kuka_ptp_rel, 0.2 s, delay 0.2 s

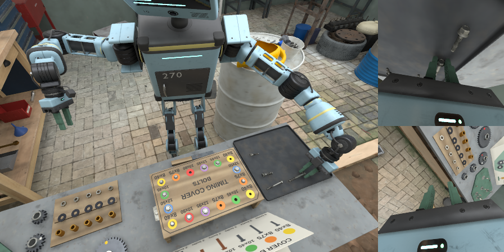R joints 100 110 -73 129 89 -71 120, 344 -498 267, 43 0 -90, 89 -16 42, 33. L joints 79 50 -66 35 -75 76 84, 550 519 19, 12 -41 -90, 95 31 -1, 19. Torso joints 464. Base. Camera 886 -35 838, -64 5 -77, 10 99 -2

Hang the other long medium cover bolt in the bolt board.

R: PTP_REL {A1 -0.01, A2 -0.01, A3 -0.04, A4 -0.05, A5 0.00, A6 0.03, A7 -0.04}
L: PTP_REL {A1 1.76, A2 4.57, A3 -0.58, A4 10.11, A5 -1.95, A6 0.24, A7 4.85}
L: GRIP(0.0)
